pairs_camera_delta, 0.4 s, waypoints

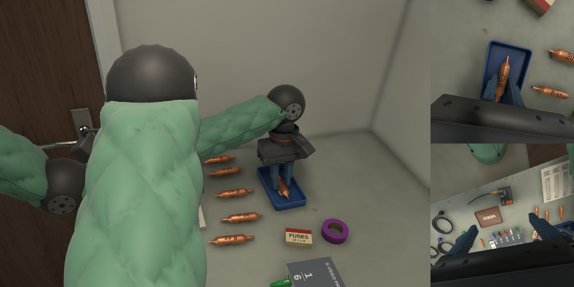R -59 115 480, 0 79 61, -13 -60 79, 110. L 163 96 910, 4 88 48, -97 15 -19, 22. Camera 653, 0 -79 -61

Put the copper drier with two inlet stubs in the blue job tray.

R: position x=+0 y=+0 z=+0 rotation rx=+0.0 ry=+0.0 rz=+0.0 | L: position x=+0 y=-5 z=-3 rotation rx=+0.1 ry=+0.0 rz=+0.0 grip=+14
